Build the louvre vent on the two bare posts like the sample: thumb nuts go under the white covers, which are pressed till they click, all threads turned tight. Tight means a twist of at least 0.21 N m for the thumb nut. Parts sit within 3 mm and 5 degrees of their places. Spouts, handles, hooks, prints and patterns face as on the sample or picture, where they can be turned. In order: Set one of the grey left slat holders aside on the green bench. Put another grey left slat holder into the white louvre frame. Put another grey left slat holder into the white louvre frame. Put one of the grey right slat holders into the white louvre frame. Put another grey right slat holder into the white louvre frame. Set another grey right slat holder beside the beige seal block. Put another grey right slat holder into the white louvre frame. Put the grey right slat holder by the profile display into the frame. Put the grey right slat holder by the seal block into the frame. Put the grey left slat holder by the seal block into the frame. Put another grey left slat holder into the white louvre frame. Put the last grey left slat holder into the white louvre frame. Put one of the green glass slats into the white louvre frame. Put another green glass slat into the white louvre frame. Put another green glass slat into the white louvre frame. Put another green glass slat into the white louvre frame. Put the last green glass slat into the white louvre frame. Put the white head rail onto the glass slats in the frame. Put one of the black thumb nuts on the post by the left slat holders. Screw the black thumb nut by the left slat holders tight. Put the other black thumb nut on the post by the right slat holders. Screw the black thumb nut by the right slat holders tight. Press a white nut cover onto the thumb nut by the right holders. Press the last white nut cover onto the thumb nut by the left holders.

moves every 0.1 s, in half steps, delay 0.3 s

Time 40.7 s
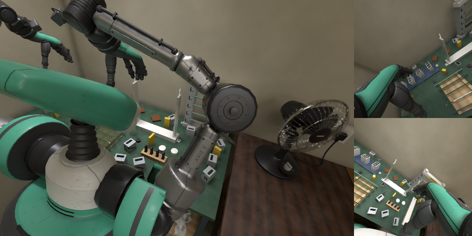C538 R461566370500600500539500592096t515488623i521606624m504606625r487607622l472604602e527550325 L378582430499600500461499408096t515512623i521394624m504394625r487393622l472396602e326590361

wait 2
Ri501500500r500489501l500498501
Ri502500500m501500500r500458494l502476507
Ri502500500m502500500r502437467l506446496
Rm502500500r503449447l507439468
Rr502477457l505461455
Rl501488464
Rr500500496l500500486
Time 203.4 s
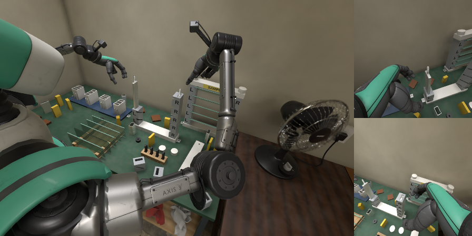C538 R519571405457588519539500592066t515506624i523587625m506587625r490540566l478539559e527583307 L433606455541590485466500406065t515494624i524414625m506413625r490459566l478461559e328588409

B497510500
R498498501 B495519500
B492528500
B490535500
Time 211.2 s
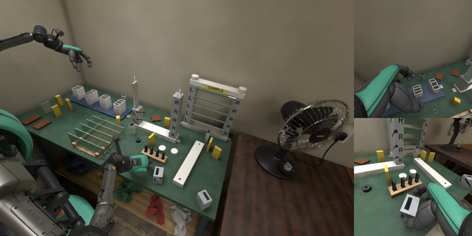C538 R469675379487588545596500529056t515511624i523582625m506583625r490540566l478539559e463604270 L378605480541590485466500406065t515494624i524414625m506413625r490459566l478461559e273588433

Rt501514499i500494500m500495499r500500499l501500499
Rt502530494i499488498m500489497r500500497l501500497
Rt504542488i498483496m500484495
R500482500i498482495m500483494r500500497
R500450500t504540487i498478495m499479494r500500497l501501498
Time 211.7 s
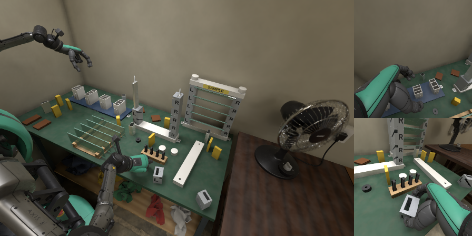C538 R469675379487588545596500529049t515513624i523576626m506577625r490540565l478539559e463604270 L378605480541590485466500406065t515494624i524414625m506413625r490459566l478461559e273588433

R501422503l501501498
R502410504r500500497l500500498
R501408513500496500500r500501497l500500498
R500406529500490500500
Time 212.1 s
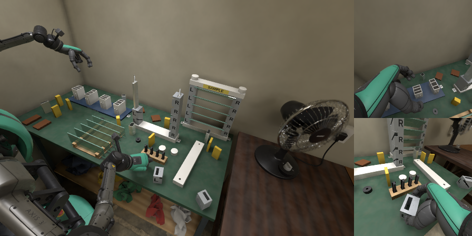C538 R469671379487588545596500529046t515517624i523577625m506577625r490540562l479539556e463602269 L378605480541590485466500406065t515494624i524414625m506413625r490459566l478461559e273588433

R501410549500484500500m500480493r500501498l500501498e513494523
R502416566500478500500
R503422579500474500500
R503426583500472500500t503540486r500501499l500501499
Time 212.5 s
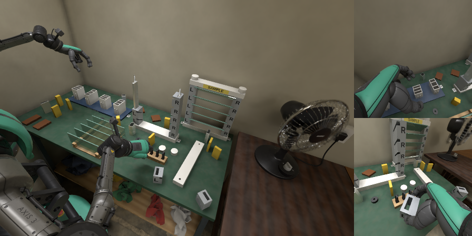C538 R469651382485589544595500532046t515516625i523577625m505577625r490540558l479540553e465594269 L378605480541590485466500406065t515494624i524414625m506413625r490459566l478461559e273588433

R502424585500472500500
R502424585500472500500
R502426585500472500500r499501499
R502426585503472499500
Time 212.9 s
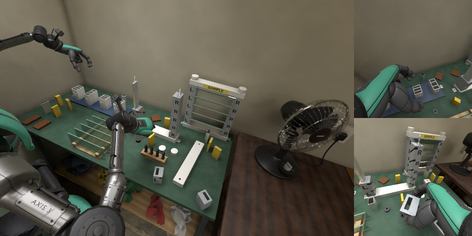C538 R469635397477589540587500549046t515516625i523577625m506577625r490541557l478541552e469600280 L378605480541590485466500406065t515494624i524414625m506413625r490459566l478461559e273588433

R502426585503472499500
R502426585500472500500
R502426585500472500500
R502424585501472498500
